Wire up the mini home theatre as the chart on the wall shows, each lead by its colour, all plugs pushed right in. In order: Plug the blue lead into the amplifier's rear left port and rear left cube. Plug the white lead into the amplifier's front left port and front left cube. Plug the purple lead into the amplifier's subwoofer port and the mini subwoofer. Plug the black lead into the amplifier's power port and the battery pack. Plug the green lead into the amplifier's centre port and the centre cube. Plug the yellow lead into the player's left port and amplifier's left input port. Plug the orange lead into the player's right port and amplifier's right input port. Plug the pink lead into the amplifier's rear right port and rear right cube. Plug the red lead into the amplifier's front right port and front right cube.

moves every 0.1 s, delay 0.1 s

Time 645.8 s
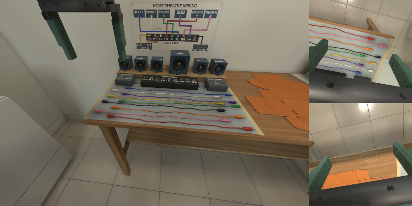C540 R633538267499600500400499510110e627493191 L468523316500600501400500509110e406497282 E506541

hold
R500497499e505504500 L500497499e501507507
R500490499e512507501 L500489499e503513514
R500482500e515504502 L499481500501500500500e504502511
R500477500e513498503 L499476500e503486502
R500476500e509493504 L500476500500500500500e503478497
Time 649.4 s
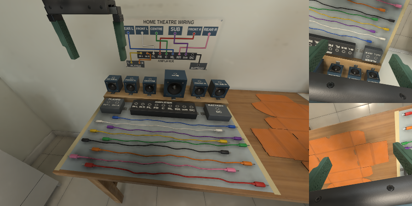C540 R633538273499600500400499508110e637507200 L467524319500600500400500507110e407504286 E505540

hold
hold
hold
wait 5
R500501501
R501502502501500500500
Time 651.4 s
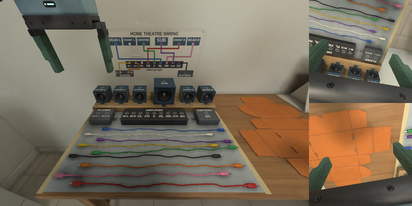C536 R633549295501598520401503490110e642514209 L460525316500600500400500499110e403506278 E500537

R502516524512492497500e505514500
R500516526514491497500e505516500
R498515528515489496500e505516500
R495514529515488495500e505517502
R490513530516487495500e505518503
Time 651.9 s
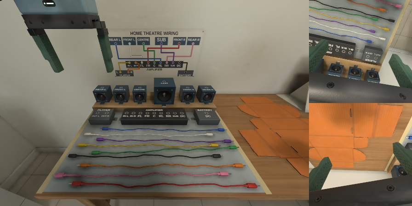C536 R633558308501590544404513475110e645522209 L460524316500600500400500499110e403505278 E500537

R485512531517486495500e504517505
R481509531518484494500e504519505
R475506531519483494500e503518507
R470501531521482493500e503518507
R465496531523481493500e503520509
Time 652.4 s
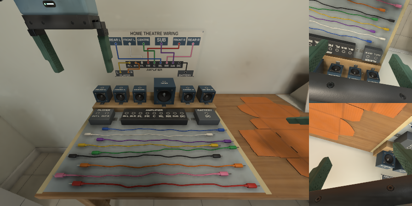C536 R623563325493571570416534457110e647533212 L460524316500600500400500499110e403505278 E500537

R461489532526481493500e503522513
R458483533528481493500
R454474532531480492500
R450467529533481491500e497526529
R448461524535481491500e494522533
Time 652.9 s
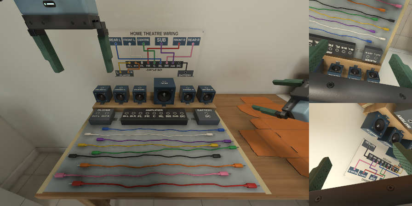C536 R601556343470531590441568457110e647546222 L460525316500600500400500499110e403506278 E500537

R447457518537482489500e492519534
R451458510537483487500
R456463502535485485500
R462469496533487484500
R465477493532487482500
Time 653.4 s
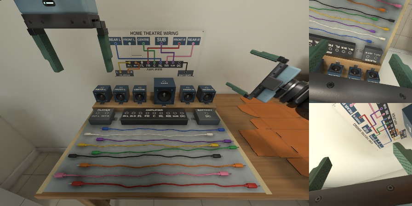C536 R573533350441481579469595499110e643555240 L460524316500600500400500499110e403505278 E500537

R466484490530487480500
R466493487528487479500
R466501485527486477500
R467510484526485475500
R469518484524485474500
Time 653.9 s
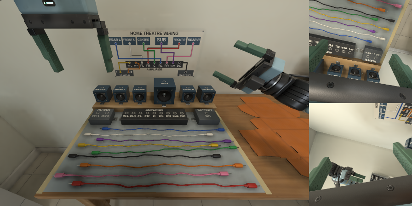C536 R553527343415473545498587550110e638553252 L460524316500600500400500499110e403505278 E500537

R473525485521485473500
R479531487519485472500
R486536490518485471500
R494539493516485470500
R502539495514486469500
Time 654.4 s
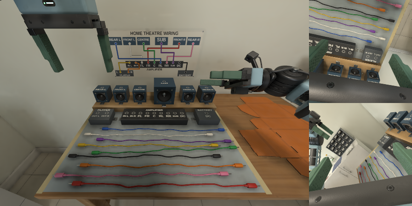C536 R541542336401510513516554583110e632548262 L460524316500600500400500499110e403505278 E500537

R509538498512487468500
R517536501510488468500
R523533503508489468500
R528529504506490468500
R531524504505491469500e488478509
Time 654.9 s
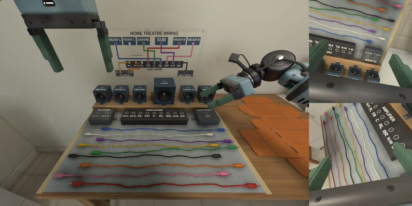C536 R547562335423563498516523596110e627539269 L460524316500600500400500499110e403505278 E500537

R532519504504492469500
R531513502502492469500
R529509501501493470500
R528504500501493471500
R526500499500494472500
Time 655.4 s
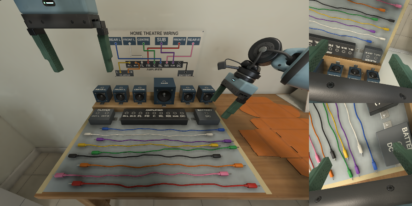C536 R565572337471596495510509599110e620529274 L460524316500600500400500499110e403505278 E500537

R523496499500495473500
R521492499500495474500
R518489499501495476500
R516488500501497478500
R514487500501498480500
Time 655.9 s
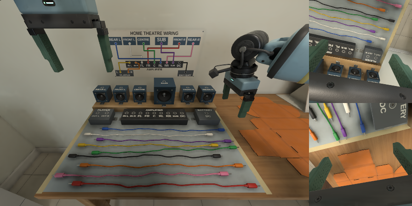C536 R578568337521598496502504600110e612521277 L460524316500600500400500499110e403505278 E500537

R512486500501498483500
R510487500501499485500
R508488500501499488500
R506490500501499490500
R504492500501500492500
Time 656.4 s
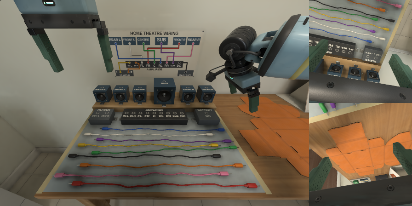C536 R585561337550586499500501600110e607515278 L460524316500600500400500499110e403505278 E500537

R503495500500500495500
R502497500500500498500
hold
hold
R499501500500500500460 L499502501502493502460
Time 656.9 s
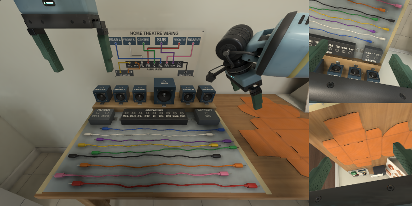C536 R586558337557582500500500600110e606514279 L460524316500600500400500499110e403505278 E500537

R499502500500500500460 L498505502504486504460
R498504500500500500460e498497500 L497510504505484505460
R497506500500500500460e497495500 L496514507506484505460
R496508500500500500460e497496500 L495520509505484505460
R495510500500500500462e497499501 L494525511505484505465
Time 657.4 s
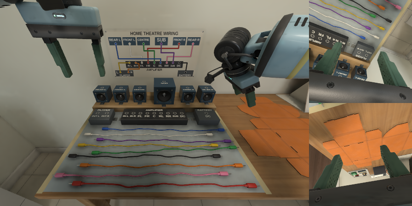C536 R585560337558582500500500600061e605513279 L458529318492599507403494476059e402505277 E500537

R495512500e497501502 L494529513505484505500
R494513500 L493530513505484505500
R494515500 L493532513505484505500
R494517500 L493532513505484505500
R494518500 L493532513505484505500
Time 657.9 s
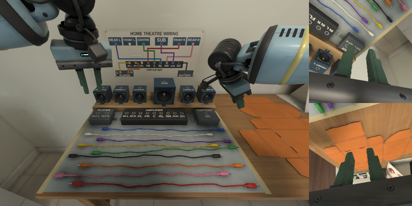C536 R583567337558582500500500600023e603514281 L455545325479597512416488447024e402510279 E500537

R494519500 L494532513506484505500e505507506
R494519500 L494532513505484505500
R495518500 L494532512505484505500
R495518500 L494533512505484505500
R496518500 L494533511505484505500
